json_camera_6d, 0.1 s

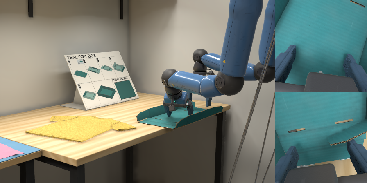R 297 53 1908, -1 99 17, -78 -11 61, 94. L 191 103 1762, 25 72 65, 90 8 -43, 94. Base. Camera 414, 0 -99 -17
{"right": {"position": [0.297, 0.053, 1.908], "rotation": [-0.621, 0.124, -0.774, -0.784, -0.111, 0.611], "gripper": 0.094}, "left": {"position": [0.191, 0.103, 1.762], "rotation": [0.357, -0.694, 0.625, 0.900, 0.077, -0.429], "gripper": 0.094}, "base": [0.000, 0.000, 0.000]}

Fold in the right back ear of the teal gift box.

{"right": {"position": [0.305, 0.033, 1.902], "rotation": [-0.621, 0.127, -0.773, -0.784, -0.123, 0.609], "gripper": 0.094}, "left": {"position": [0.189, 0.105, 1.763], "rotation": [0.362, -0.686, 0.631, 0.900, 0.081, -0.428], "gripper": 0.094}, "base": [0.000, 0.000, 0.000]}
